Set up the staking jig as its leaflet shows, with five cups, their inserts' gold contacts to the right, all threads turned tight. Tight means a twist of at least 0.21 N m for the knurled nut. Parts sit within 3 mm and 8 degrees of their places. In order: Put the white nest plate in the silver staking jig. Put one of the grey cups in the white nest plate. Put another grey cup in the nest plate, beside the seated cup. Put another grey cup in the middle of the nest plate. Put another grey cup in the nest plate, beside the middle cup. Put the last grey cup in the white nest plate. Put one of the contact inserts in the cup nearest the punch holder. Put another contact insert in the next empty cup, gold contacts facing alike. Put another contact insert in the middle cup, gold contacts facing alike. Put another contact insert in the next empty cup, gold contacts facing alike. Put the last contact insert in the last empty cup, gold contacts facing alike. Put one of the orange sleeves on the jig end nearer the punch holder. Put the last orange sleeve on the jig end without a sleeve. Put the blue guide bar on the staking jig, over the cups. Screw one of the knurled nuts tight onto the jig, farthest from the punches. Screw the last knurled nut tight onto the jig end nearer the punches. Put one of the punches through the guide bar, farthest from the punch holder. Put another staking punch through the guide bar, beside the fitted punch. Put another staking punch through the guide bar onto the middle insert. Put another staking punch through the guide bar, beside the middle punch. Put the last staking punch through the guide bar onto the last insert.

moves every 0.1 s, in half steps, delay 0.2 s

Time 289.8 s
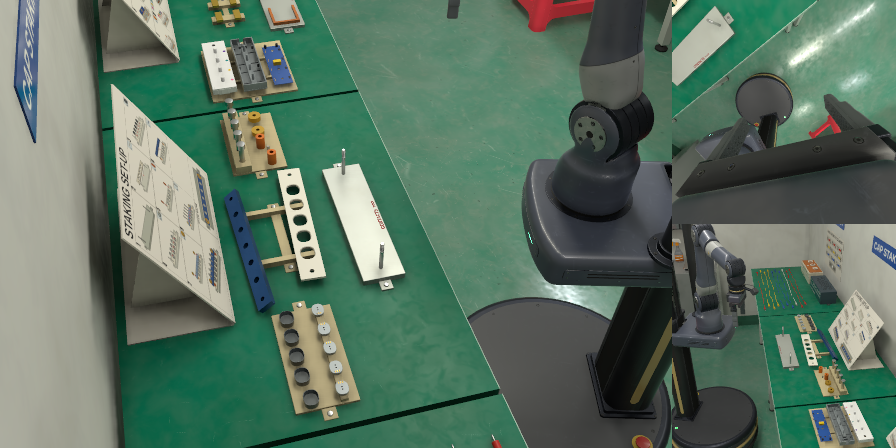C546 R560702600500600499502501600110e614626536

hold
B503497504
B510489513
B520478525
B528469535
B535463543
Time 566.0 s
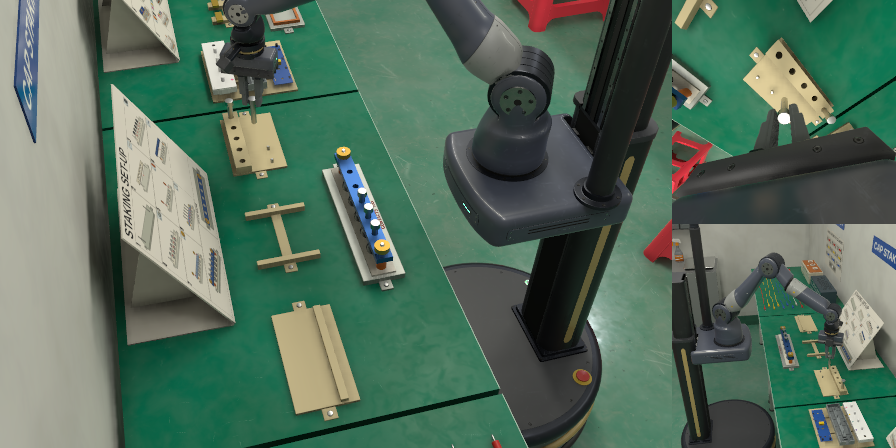C546 R463754580499600500401499514018e533645563

R582500427498476499500
R580498431500478500500
R580498431500480500500
R581500429498478499500
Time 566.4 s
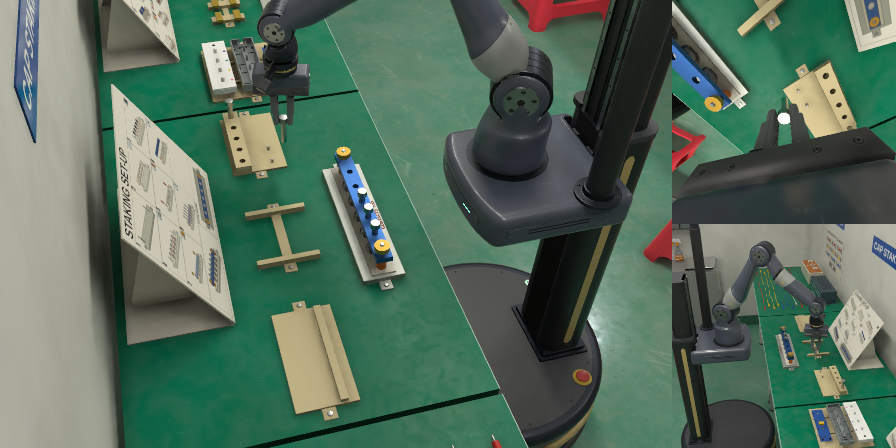C546 R481754565499600500400499497018e545636555

R578500430499480497500
R578500430501482498500
R577502432500482500500
R565504444498488499500
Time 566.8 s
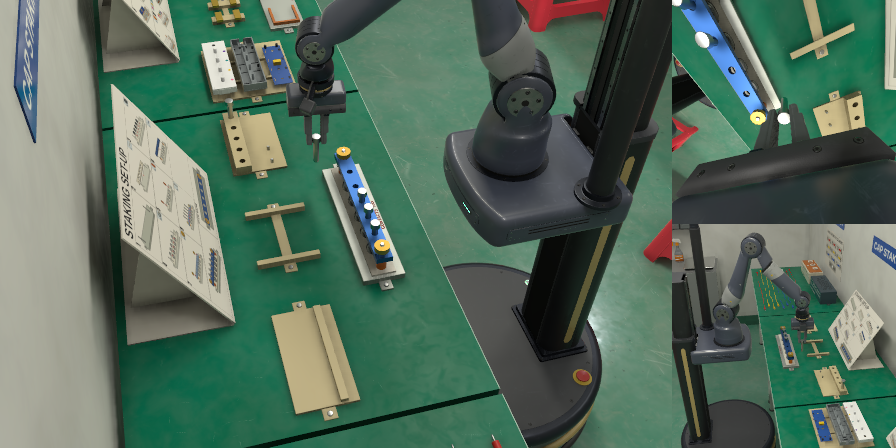C546 R498754549500600501402500482018e556630548

R546504462498494499500
R525502479
R509500491
R501500498
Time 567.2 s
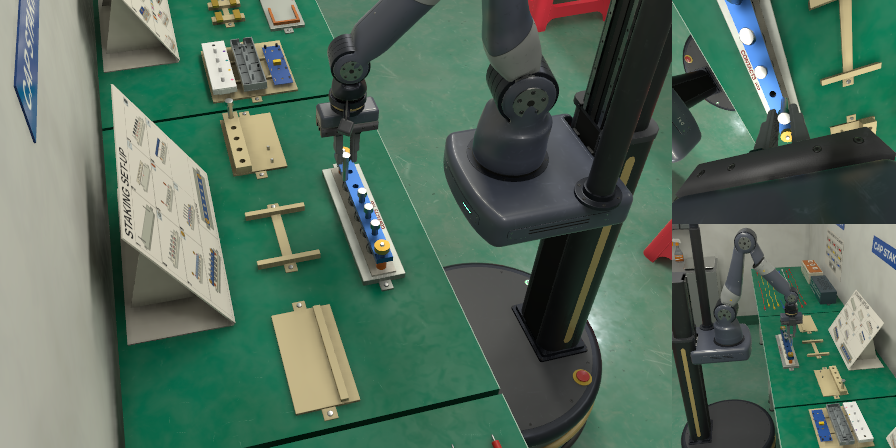C546 R511755538500600500403500474018e562628545

hold
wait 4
R499500502
hold
hold
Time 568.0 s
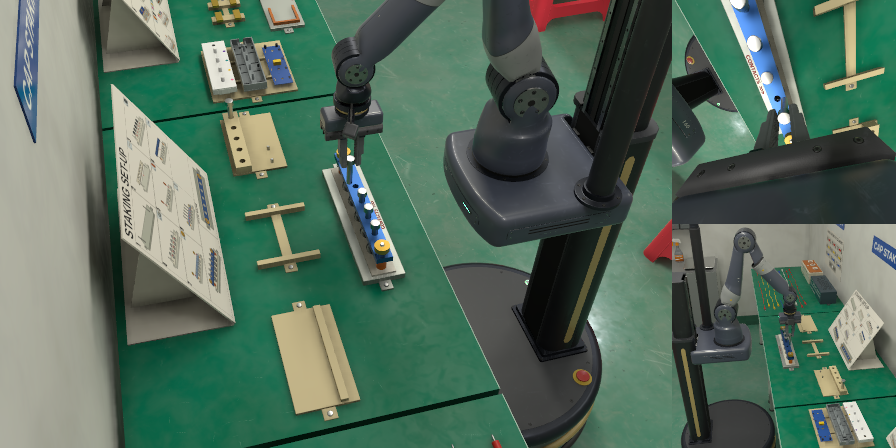C546 R512755537500600500403500474018e562628545

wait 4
R510502502
R516504503498498499500
R516504503
R513506501
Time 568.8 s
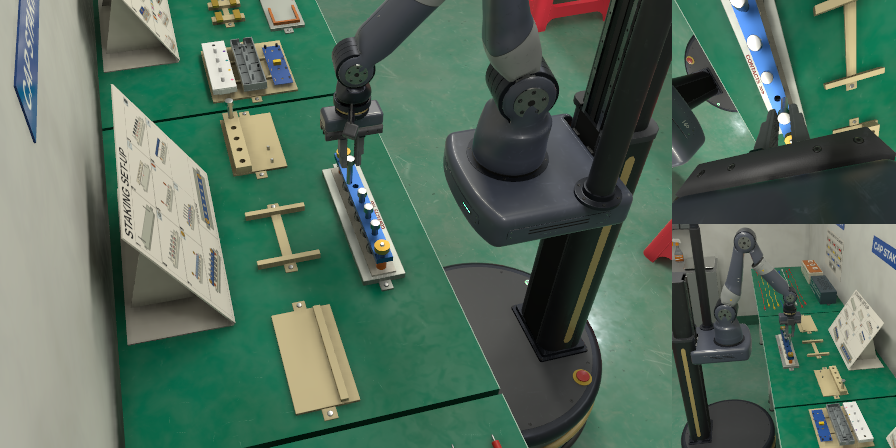C546 R513755538500600500403500474018e563628545

R506510501
R504514502
R502518501
R500524500
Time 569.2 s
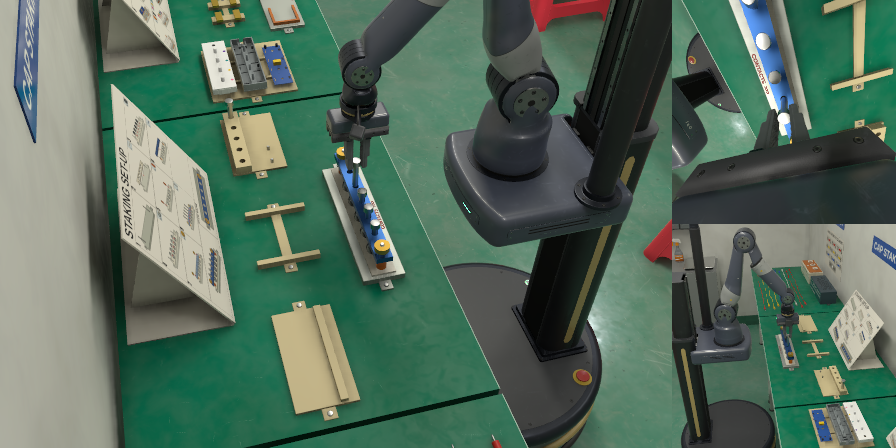C546 R515757538500600499404500473018e561628545

R500532500
R499534502
R501524503
R502514501
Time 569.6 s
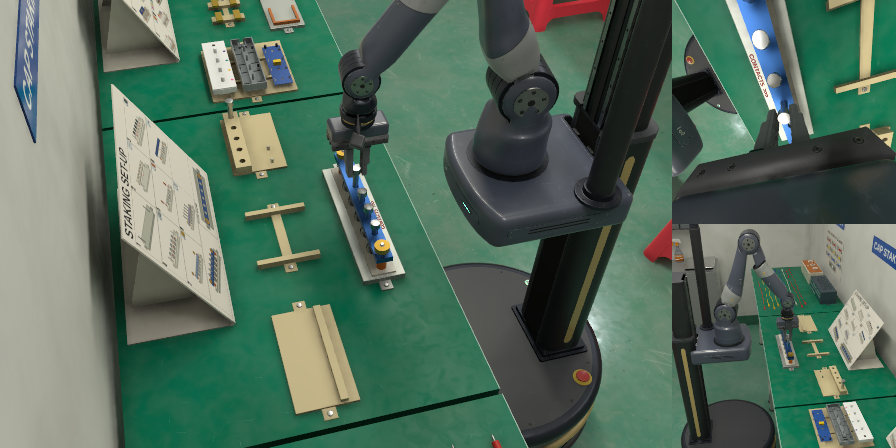C546 R515764538500600499404500473018e555631544

R500506500
hold
hold
R500500500500500500511
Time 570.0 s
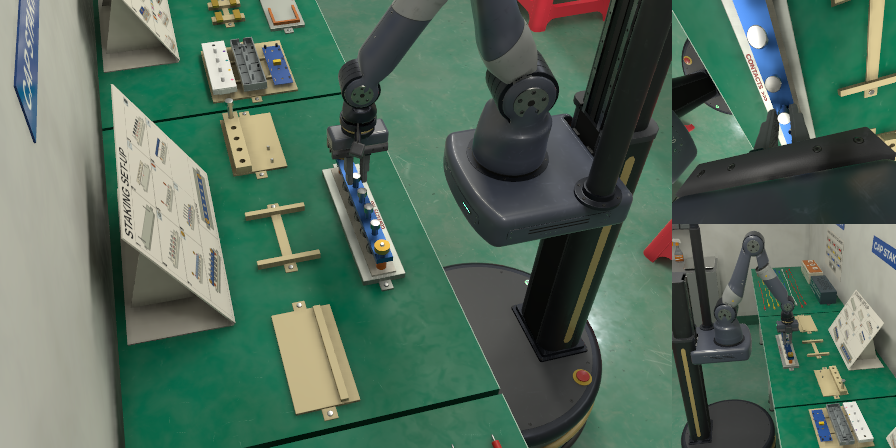C546 R515767538500600499404500473018e553632544

hold
hold
hold
hold
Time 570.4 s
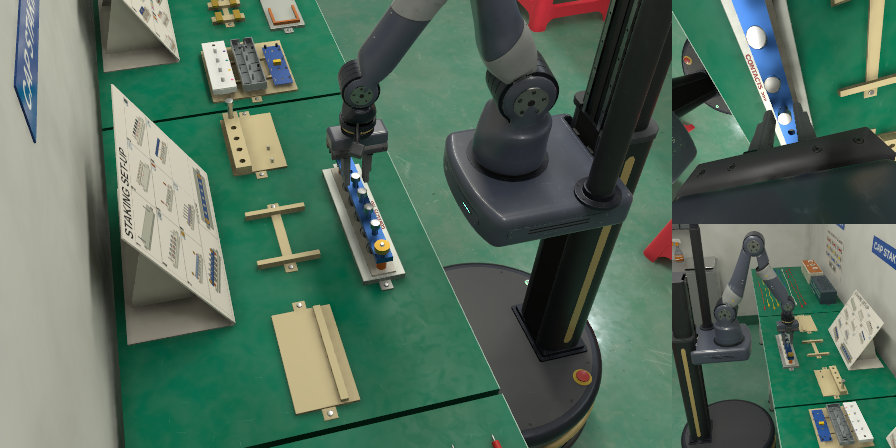C546 R515767538500600500404500473029e552632544

hold
R501480503
R498462504500500500503
R486452516500502500500
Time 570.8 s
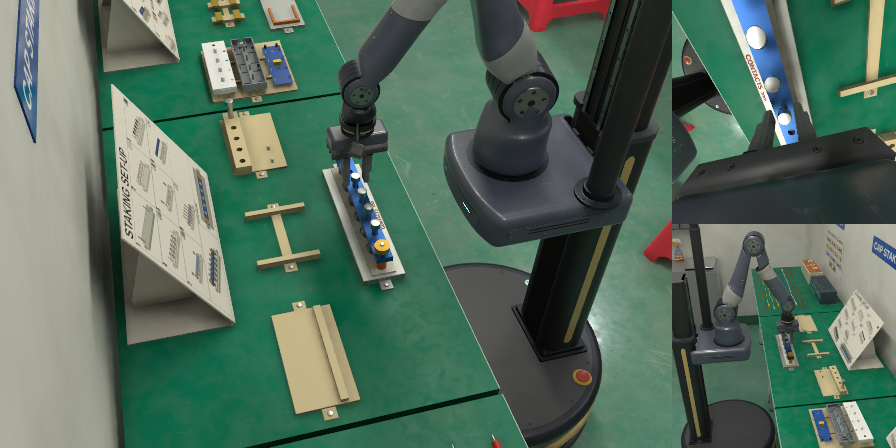C546 R515766538501600500404500473029e554631544

R471454531
R451466550500504500500
R435484565500506500500
R427496572500508500500
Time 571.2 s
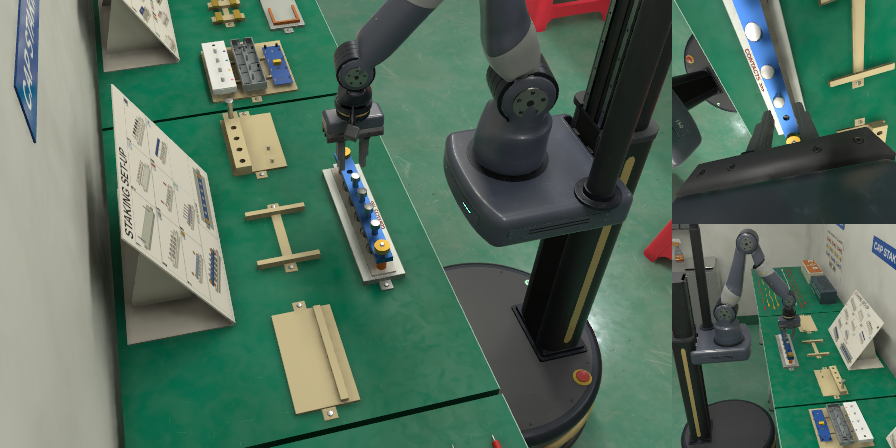C546 R510756543500600499403500475032e559629548

R423498577502508501500
R420498578502508501500
R423500577502510501500
R423500577502510501500
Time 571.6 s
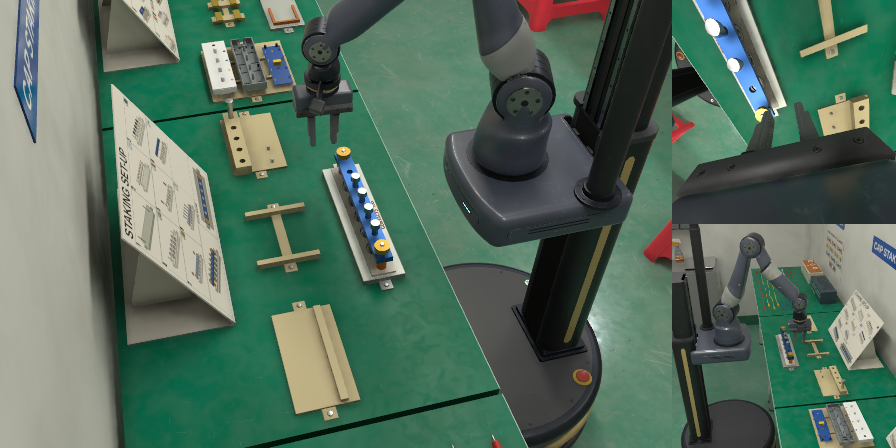C546 R493755559500600499402500480032e548634555

R421500576502510501500
R421500576502512501500
R421498576500512500500
R423498577500510500500
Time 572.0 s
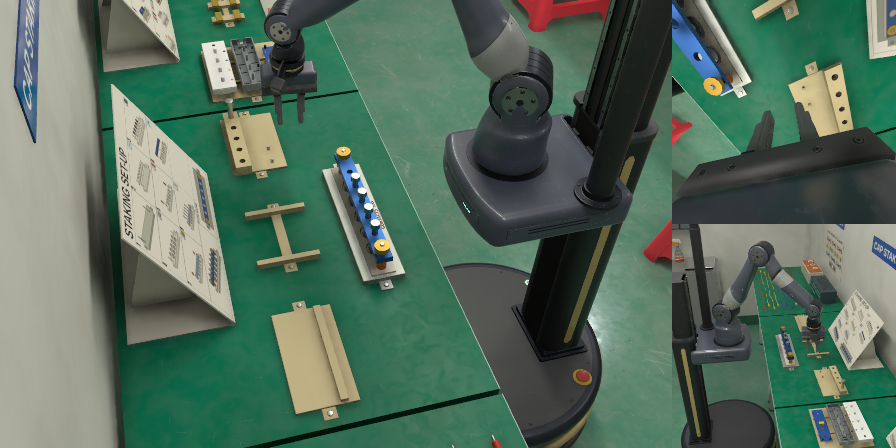C546 R476756575501600500401500488032e537642562

R423498577502508501500
R424498575501508503500
R427500574501508503500
R433508566502506501500
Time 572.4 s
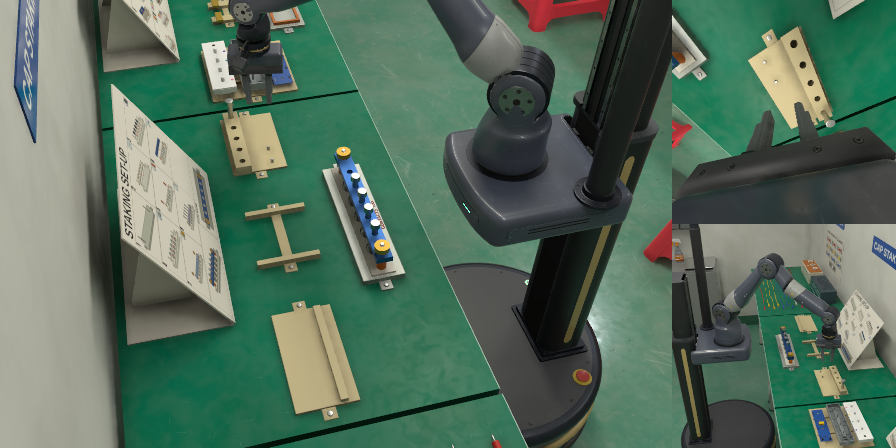C546 R458755592501600500400501495032e526654571

R445520554502504501500
R465530534
R486536516499502502500
R497526503
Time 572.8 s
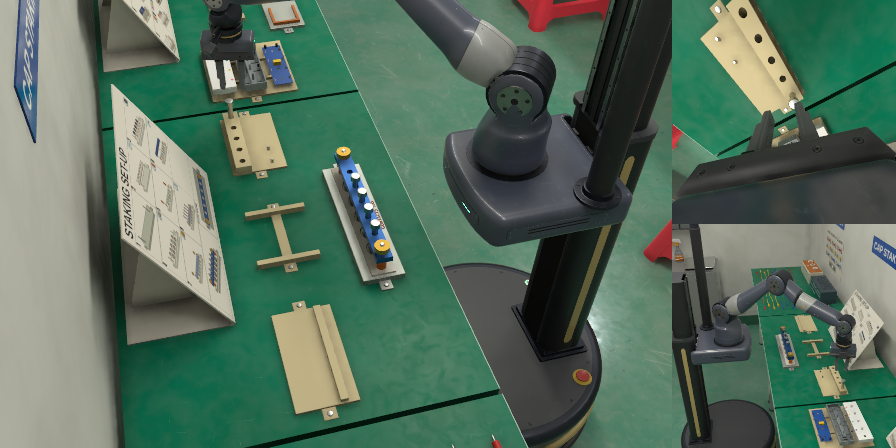C546 R444759606501600500400501500032e517669578

R500510500
hold
R503500499
hold
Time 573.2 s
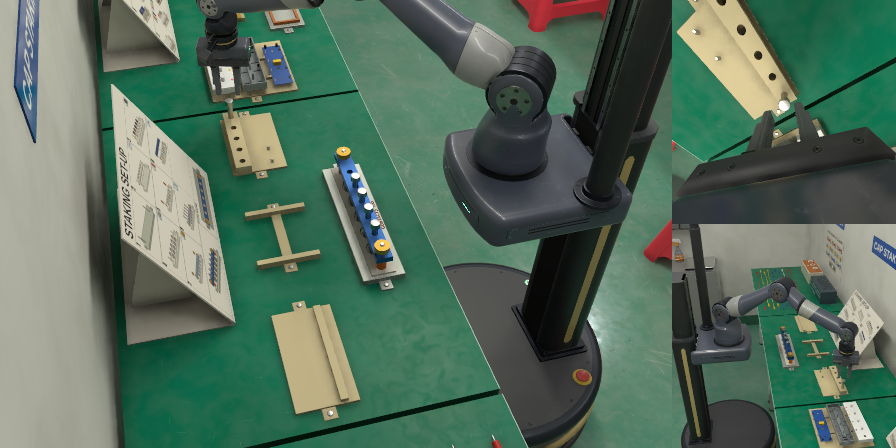C546 R443764607500600499400500500032e516672579

hold
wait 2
R503496499
R503496497
hold
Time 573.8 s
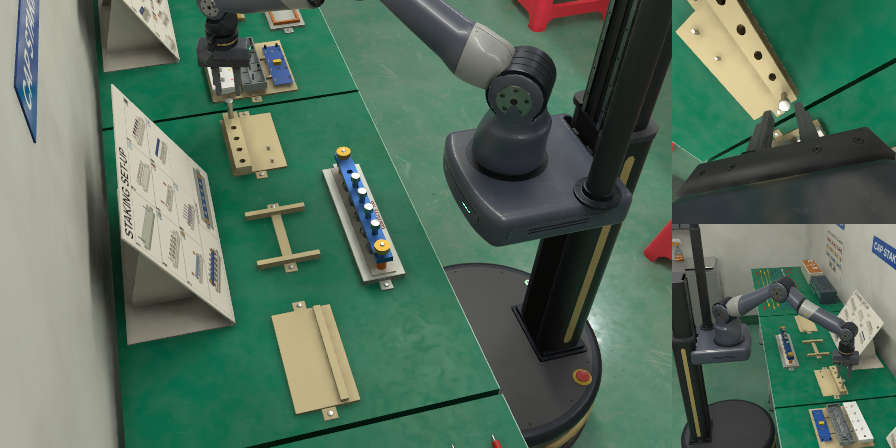C546 R443764607500600500400500500032e516671579

hold
hold
R501506498
R501514498502500501500
R501522498
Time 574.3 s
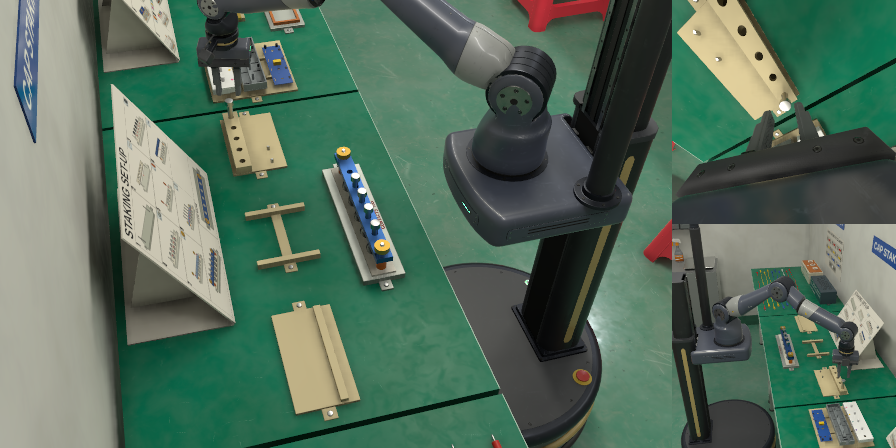C546 R443764607500600500400500500032e516671579

R501528498
R500526500500498500500
R500520500
R500510500
